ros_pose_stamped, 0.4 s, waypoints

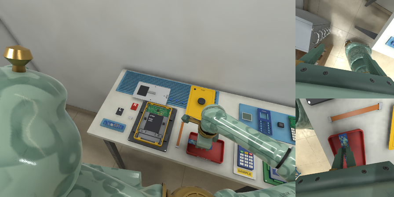R 361 -331 52, -1 0 -100, 98 -18 -1, 10. L 388 323 132, 0 0 -100, 0 -100 0, 110. Base. Camera 64 -167 751, 58 9 -81, 14 -99 -1
right_pose: {position: {x: 0.3611, y: -0.3310, z: 0.0524}, orientation: {x: -0.767, y: -0.642, z: 0.004, w: 0.003}}
right_gripper: {position: 0.0098}
left_pose: {position: {x: 0.3881, y: 0.3230, z: 0.1319}, orientation: {x: 1.000, y: 0.000, z: 0.000, w: 0.000}}
left_gripper: {position: 0.1100}
base: {forward: 0.0000, left: 0.0000, turn_left: 0.000}

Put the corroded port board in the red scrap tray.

right_pose: {position: {x: 0.3598, y: -0.3591, z: 0.0465}, orientation: {x: -0.767, y: -0.642, z: 0.004, w: 0.004}}
right_gripper: {position: 0.0072}
left_pose: {position: {x: 0.3884, y: 0.3230, z: 0.1319}, orientation: {x: 1.000, y: 0.000, z: 0.000, w: 0.000}}
